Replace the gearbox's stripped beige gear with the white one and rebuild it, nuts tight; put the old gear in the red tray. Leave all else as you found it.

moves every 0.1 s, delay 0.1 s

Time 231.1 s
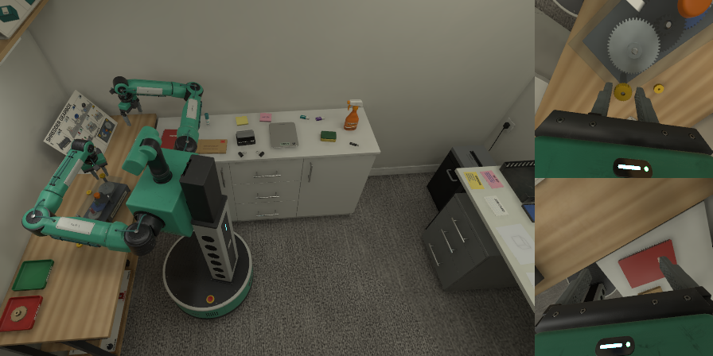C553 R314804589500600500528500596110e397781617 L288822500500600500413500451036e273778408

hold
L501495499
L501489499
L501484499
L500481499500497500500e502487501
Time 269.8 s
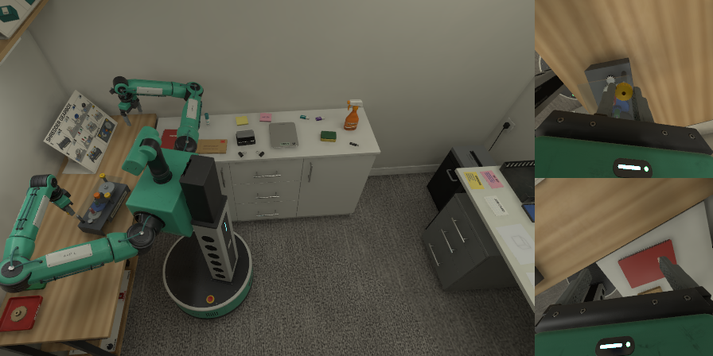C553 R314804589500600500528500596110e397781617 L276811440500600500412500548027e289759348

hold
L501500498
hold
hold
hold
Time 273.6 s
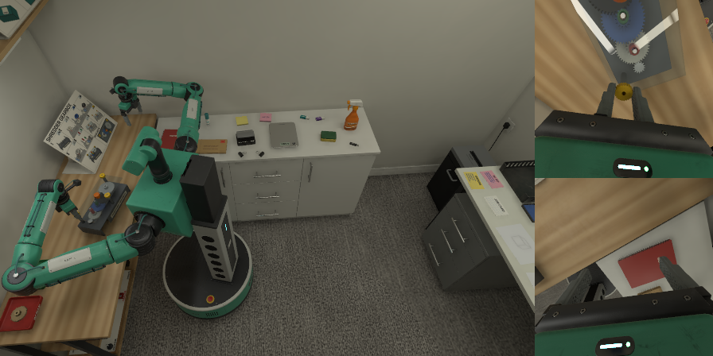C553 R314803589500600500528500596110e397781617 L277821442501600501564500423027e283778350

L500502497500557501500
L500502497500558500500e499507501
L500502497499558501500
L500502497500555501500
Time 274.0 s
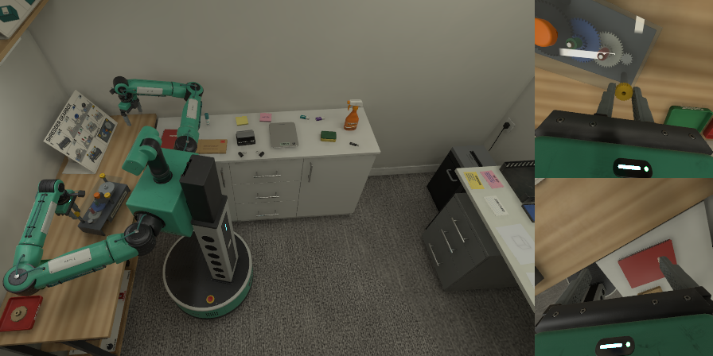C553 R314804589500600500528500596110e397781617 L277821442500600500487500401027e283781350

L500502497500544500500
L500502497499531500500
L500502497499517500500
hold
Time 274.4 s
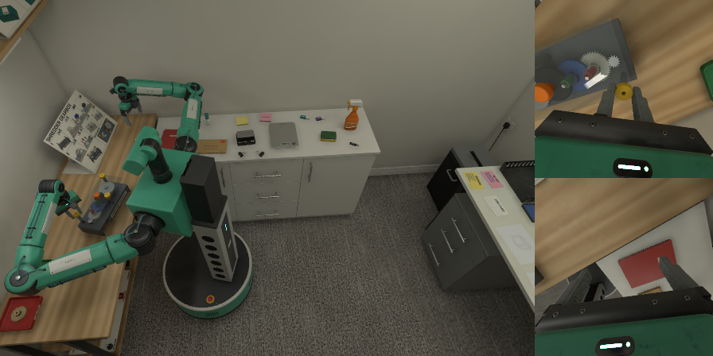C553 R314804589500600500528500596110e397781617 L277821442500600501431501428027e282783350

hold
L500502497499500500510
L500502497499500500507
hold
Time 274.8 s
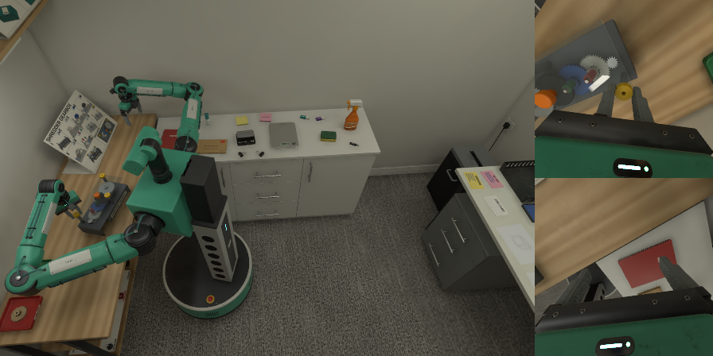C553 R314804589500600500528500596110e397781617 L277822442500600500427500432033e282784350

hold
L502499500500496501500e500497500
L501499500500477501500e501493498
L501499499501456500500
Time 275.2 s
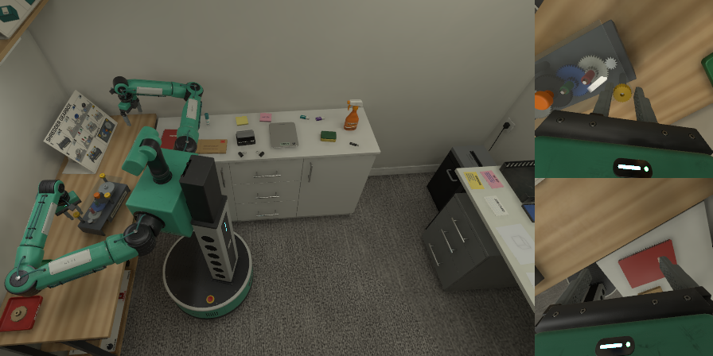C553 R314804589500600500528500596110e397781617 L277822442500600500428500430034e282783350

L500499499501445500500
L500499499501443500500
L501499499500443500500e501491499
L501499499500443500500
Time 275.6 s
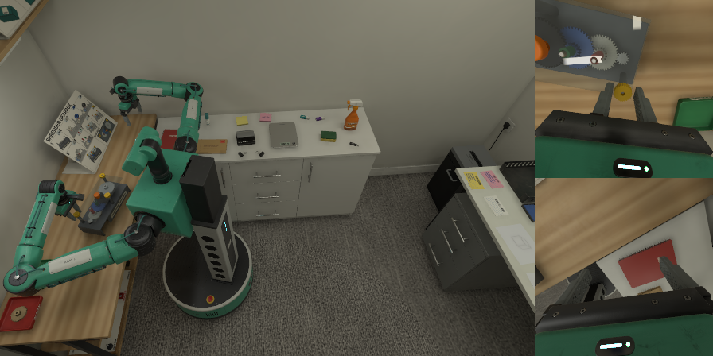C553 R314803589500600500528500596110e397782617 L277822442500600500492500400034e283781350

L501499499500442500500
L501499499501442500500
L501499499501442500500e502492498
L501499499501443500500
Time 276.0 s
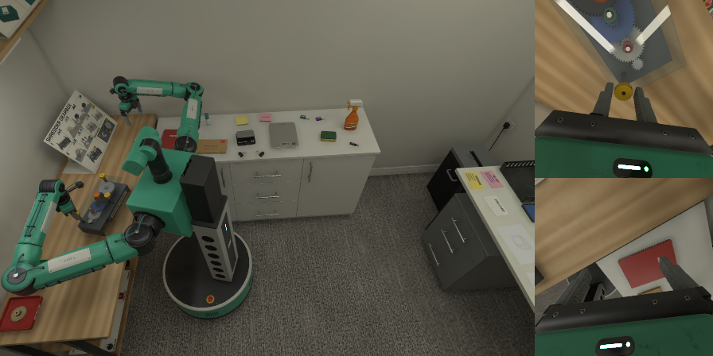C553 R314804589500600500528500596110e397781617 L277822442500600500568500427034e283778350

L501499499500443500500
L501499499500442500500
L501499499501442500500e502491500
L501499499501443500500
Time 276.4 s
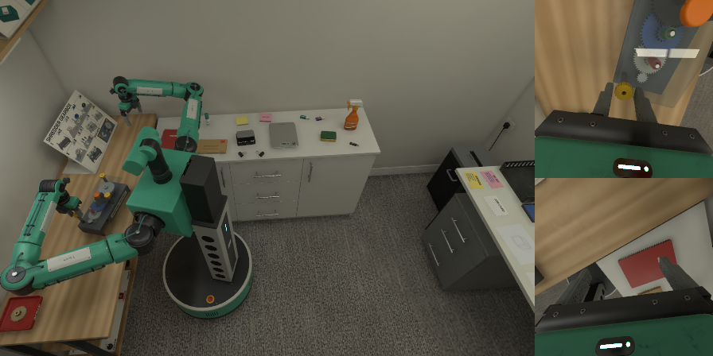C553 R314804589500600500528500596110e397781617 L277822442500600500600500501034e284775349

L501499498501443500500
L501499499501442500500e501494501
L500499499500442499500
L500499499500443499500e502489500
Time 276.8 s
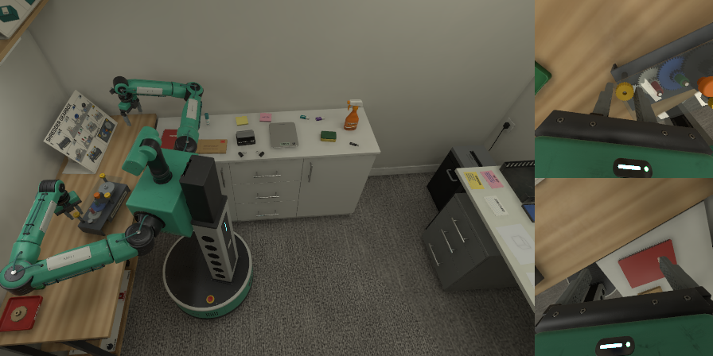C553 R314803589500600500528500596110e397781617 L277822442499600500567500574034e285772349

L501499499501443500500
L502499499501443501500
L501499499501443500500
L500499499501443500500e502491501
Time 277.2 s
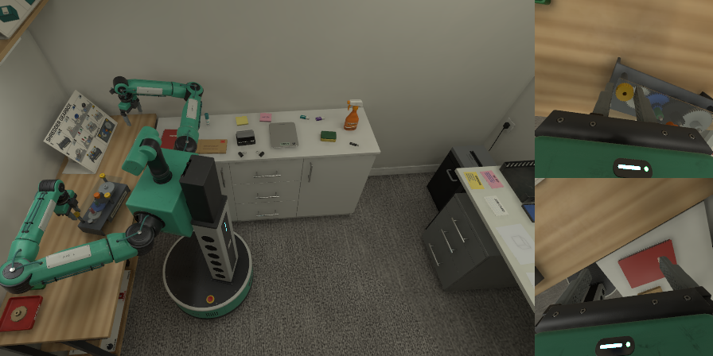C553 R314804589500600500528500596110e397781617 L277822442500600500490500599034e286768349

L501499499500442500500
L501499499500445500500
L501499499501459500500
L501499499501475500500e502495500
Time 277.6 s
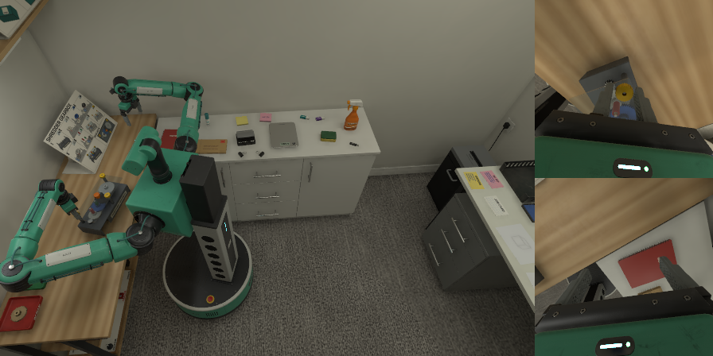C553 R314804589500600500528500596110e397781617 L277822442500600500421500561034e287764349

L501499498500488500500
hold
L501500499
L501500499500501500466
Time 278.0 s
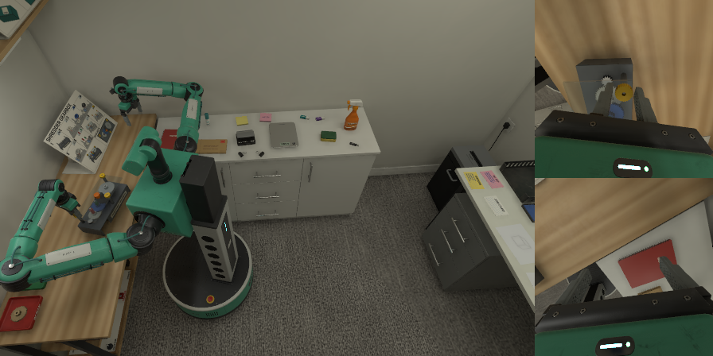C553 R314804589500600500528500596110e397781617 L277821442500600500408500540034e287763349

hold
hold
hold
L501499499500504500500
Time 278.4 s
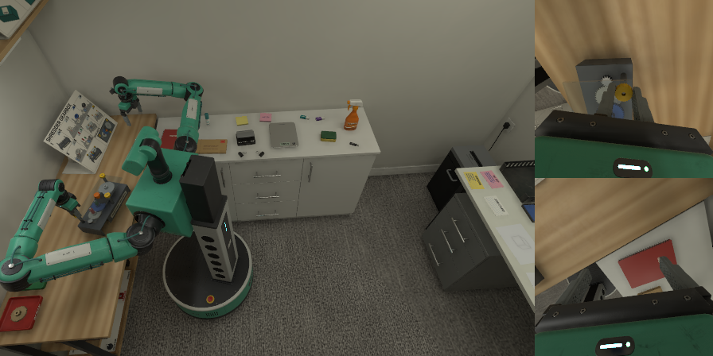C553 R314804589500600500528500596110e397781617 L277822442500600500409500541027e287763349

L501499499500523500500
L501499499500543500500
L501499499500554500500e497509500
L501499499500557500500
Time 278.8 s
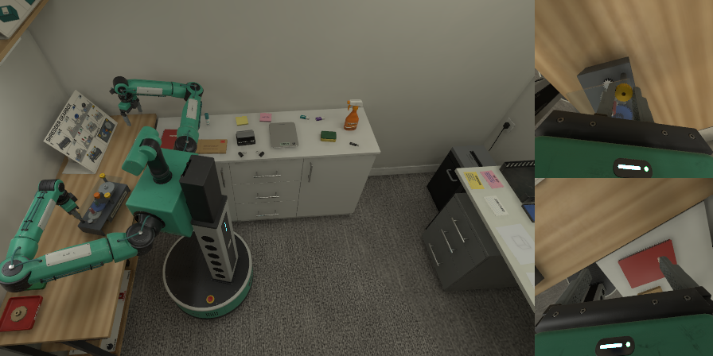C553 R314804589500600500528500596110e397781617 L277822442500600500426500567026e287765349

L502499498500557500500
L502499498499557500500e497509501
L502499498499557500500
L502499498499557500500e497508501
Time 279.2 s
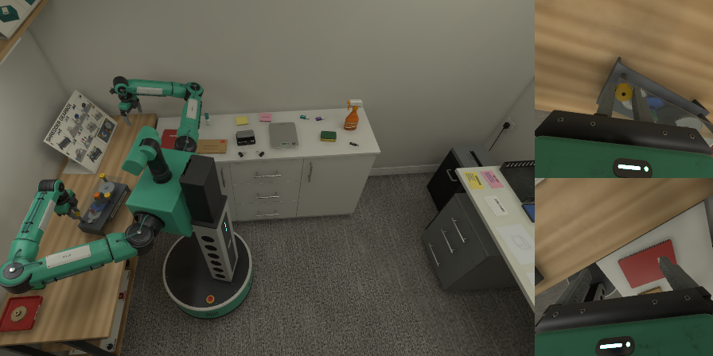C553 R314804589500600500528500596110e397781617 L276822442500600500498500600026e286769349

L502499497499557500500
L502499497499557501500e498507501
L502499497499557501500
L501499496499557501500
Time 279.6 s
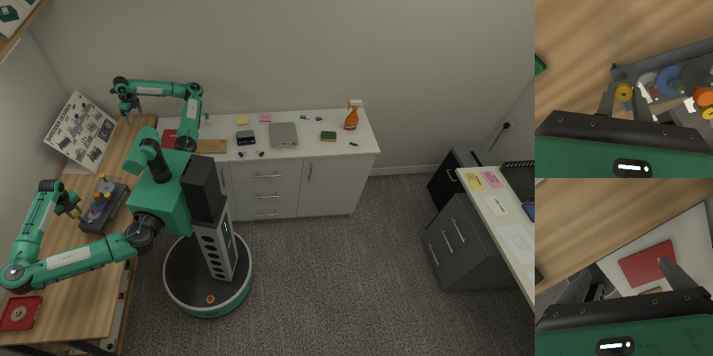C553 R314804589500600500528500596110e397781617 L277822442500600501572499569026e285772349

L501499496499557501500e498506502
L501499496499557501500e498505503
L501499496499557501500e498505502
L500499496499557501500e498507501
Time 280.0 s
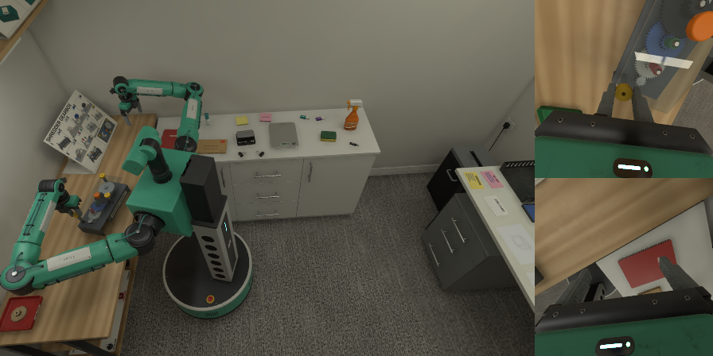C553 R314804589500600500528500596110e397781617 L277822442501600501600499494026e284775349

L500499496499556502500e498507502
L500499496499557502500e498507502
L499499496499557502500e498507502
L499499496500557501500e499506501
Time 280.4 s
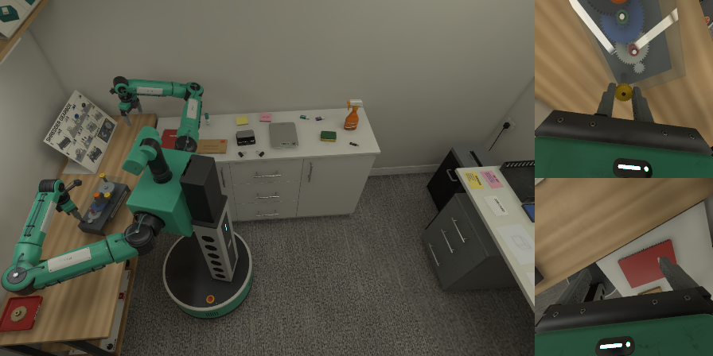C553 R314804589500600500528500596110e397781617 L277822442501600500563500423026e283778350

L499499497500556501500e499506500
L499499497500556501500
L499499497500556501500
L499499497500555501500e499506501
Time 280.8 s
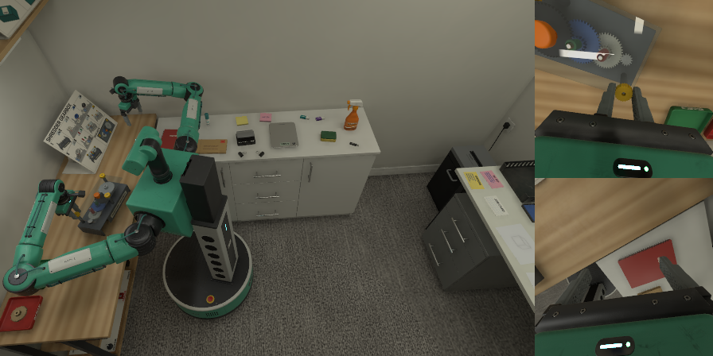C553 R314804589500600500528500596110e397781617 L277822442501600500487500401026e283781350

L499499498500544501500
L499499498500530501500
L499499498500516501500
hold
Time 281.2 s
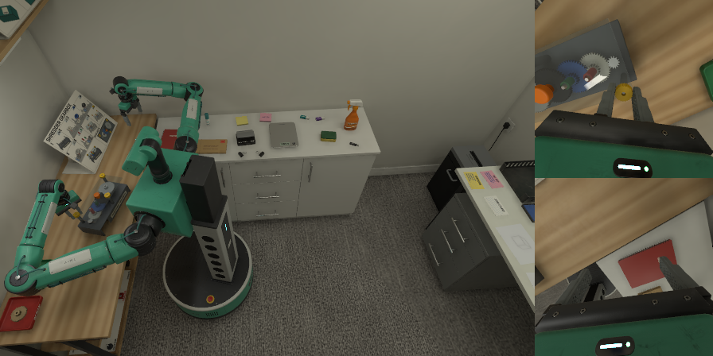C553 R314804589500600500528500596110e397781617 L277822442501600500430500428026e282783350

hold
hold
L499499498500499501510
L499499498500499501507
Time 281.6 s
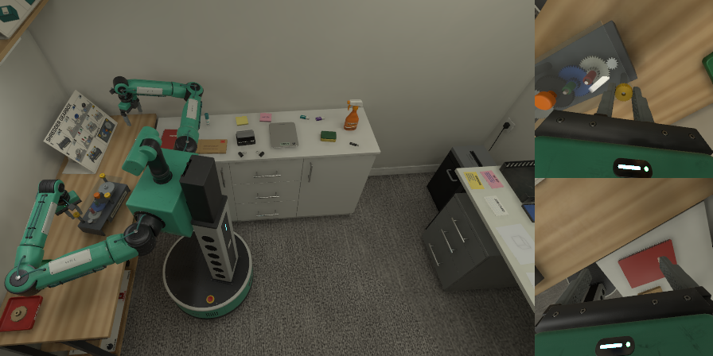C553 R314804589500600500528500596110e397781617 L277822442501600500426500432026e282783350

hold
hold
L501499499500487500500
L501500499500466500500e501494499
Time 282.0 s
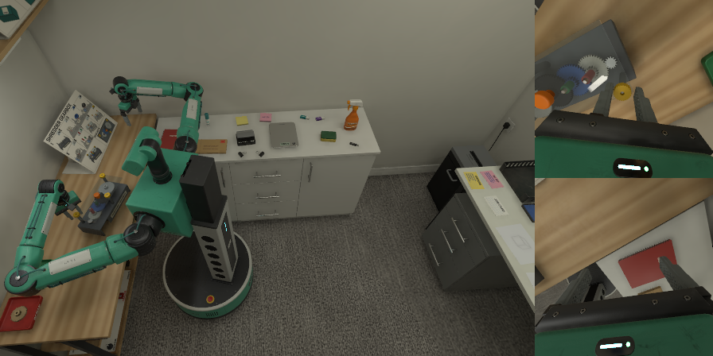C553 R314804589500600500528500596110e397782617 L277822441500600500428500431033e282783350

L501500499501449500500
L501499499501443500500
L501499499500443500500
L501499499500443500500e500493502
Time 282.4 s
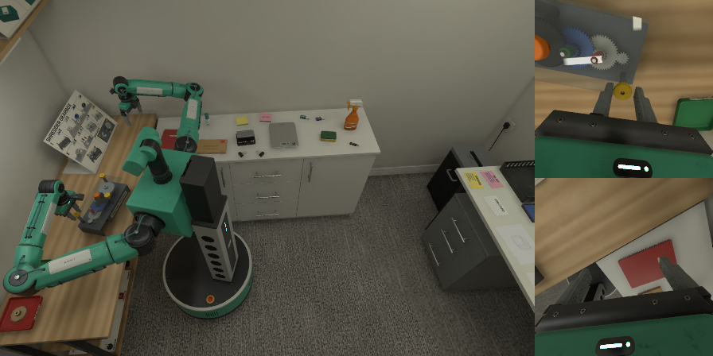C553 R314804589500600500528500596110e397782617 L277822441500600500491500400033e283781350

L501499499500443500500
L501499499501443500500
L501500499501442500500e501494501
L501499499500442500500
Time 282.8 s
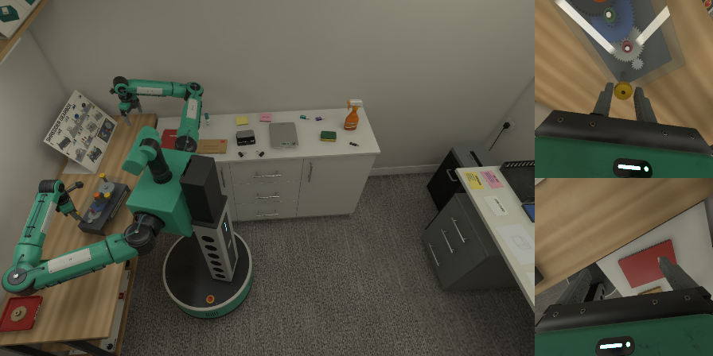C553 R314804589500600500528500596110e397781617 L277822442500600500568500426033e283779350

L501499499500443500500e502489500
L501499499500443500500
L500499499501443500500
L501499499501443500500
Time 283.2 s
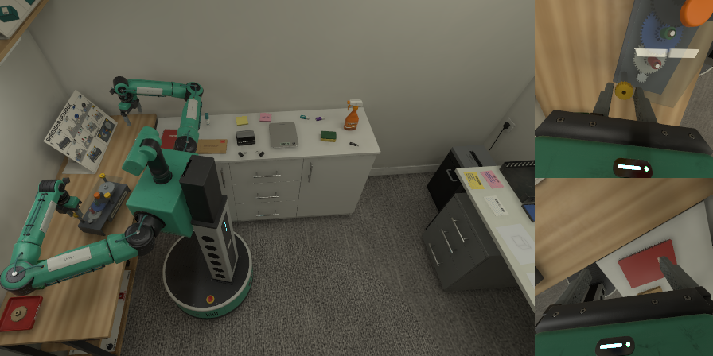C553 R314804589500600500528500596110e397782617 L277822442500600500600500501033e284775349

L501500499500443500500e501492500
L501499499500442500500
L501499499501442500500
L501499499501443500500e502492500
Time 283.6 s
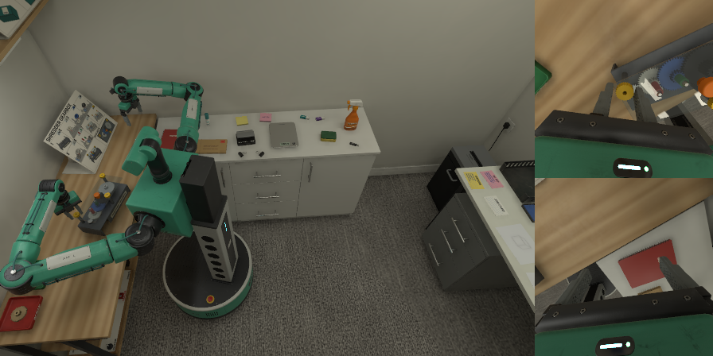C553 R314804589500600500528500596110e397781617 L277822442500600500567500575033e285772349

L501499499501443500500
L500499499501443500500
L501500499500443500500e502491500
L501500499500442500500
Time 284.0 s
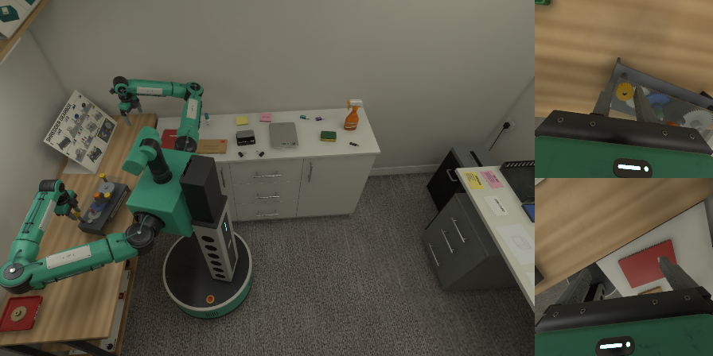C553 R314804589500600500528500596110e397781617 L277822442500600500490500600033e286769349

L501499499501443500500
L501499499501442500500e502492501
L500499498501451500500
L501499499500467500500
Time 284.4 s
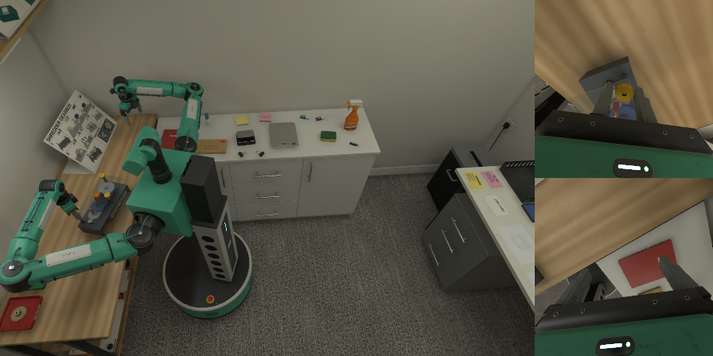C553 R314803589500600500528500596110e397781617 L277822442500600500420500560033e287765349

L501499499500483500500
L501499499500493500500
hold
hold
